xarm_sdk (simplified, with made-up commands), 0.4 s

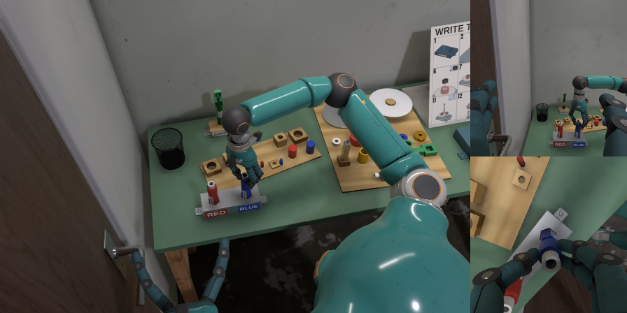R 486 -61 126, -4 -2 -100, -100 -5 5, 20, tips 0 -19 145, 12 19 146, -12 17 147. L 317 295 428, 77 -63 11, -63 -78 -3, 126, tips 0 75 145, 12 -74 147, -12 -74 147. Base. Camera 11 456 1068, 45 -46 -77, -76 -65 -6
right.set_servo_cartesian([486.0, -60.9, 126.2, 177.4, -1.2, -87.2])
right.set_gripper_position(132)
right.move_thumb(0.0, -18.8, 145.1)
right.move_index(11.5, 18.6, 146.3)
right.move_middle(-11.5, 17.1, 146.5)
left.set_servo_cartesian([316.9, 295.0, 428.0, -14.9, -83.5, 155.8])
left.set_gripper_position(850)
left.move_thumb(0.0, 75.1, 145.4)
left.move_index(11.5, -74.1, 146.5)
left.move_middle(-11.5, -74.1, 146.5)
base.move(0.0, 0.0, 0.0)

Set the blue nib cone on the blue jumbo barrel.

right.set_servo_cartesian([486.0, -60.9, 119.2, 177.4, -1.2, -87.2])
right.set_gripper_position(33)
right.move_thumb(0.0, -10.4, 142.1)
right.move_index(11.5, 12.7, 144.4)
right.move_middle(-11.5, 9.8, 144.4)
left.set_servo_cartesian([316.9, 295.1, 428.0, -14.8, -83.5, 155.8])
